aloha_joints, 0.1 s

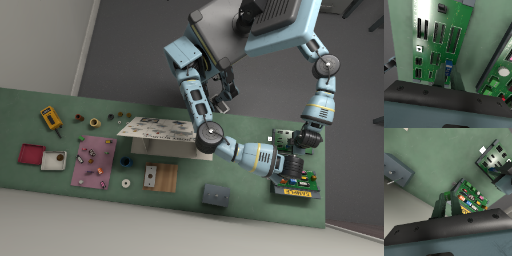R joints 124 24 -103 66 -75 90 -150, 601 -188 229, 0 -1 -100, -17 98 -1, 13. L joints 110 2 -112 56 -76 72 100, 580 21 52, 0 0 -100, 74 -67 0, 13. Torso joints 466. Base. Camera 449 -508 1302, -19 13 -97, 57 82 0
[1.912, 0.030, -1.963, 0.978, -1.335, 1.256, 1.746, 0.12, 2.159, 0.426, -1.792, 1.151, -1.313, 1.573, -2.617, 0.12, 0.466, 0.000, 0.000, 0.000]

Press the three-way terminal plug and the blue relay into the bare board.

[1.897, 0.027, -1.968, 0.969, -1.341, 1.245, 1.743, 0.00, 2.159, 0.424, -1.792, 1.146, -1.313, 1.573, -2.620, 0.00, 0.466, 0.000, 0.000, 0.000]
